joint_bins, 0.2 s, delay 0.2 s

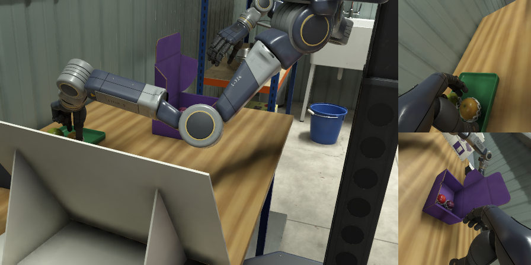R joints 94 72 -84 119 102 -63 -61, 390 -245 953, 34 2 -94, 25 96 12, 73, tips 15 3 124, 21 91 125, 4 90 125, -13 91 122, -27 91 108. L joints 39 48 -35 59 61 -72 -54, 624 280 828, 10 -9 -99, -73 67 -13, 60, tips 15 -9 125, 24 -84 125, 6 -84 126, -10 -40 66, -21 -39 59. Torso joints 540. Base. Camera -39 1136 1280, 32 -87 -38, -93 -36 6

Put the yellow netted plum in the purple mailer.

127 128 128 128 128 128 128 194 128 128 128 128 128 128 128 128 128 128 128 128 128 128 128 127 128 128 127 128 128 128 132 128 122 128 128 135 127 128 135 128 128 128 128 128 128 128 128 128 128 128
